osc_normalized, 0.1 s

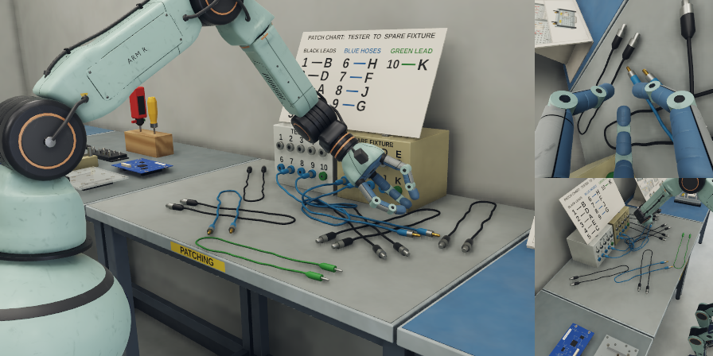R 581 -260 63, 20 -76 -62, -14 60 -79, 26, tips 0 -22 147, 18 10 147, -18 10 146. Base. Camera -370 -846 415, 67 69 -26, 71 -70 -4

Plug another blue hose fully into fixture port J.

[0.013, -0.041, -0.024, 0.000, 0.000, -0.069, 0.69, 0.000, 0.019, -0.006, -0.029, -0.007, -0.008, 0.020, -0.008, -0.007, 0.000, 0.000, 0.000]
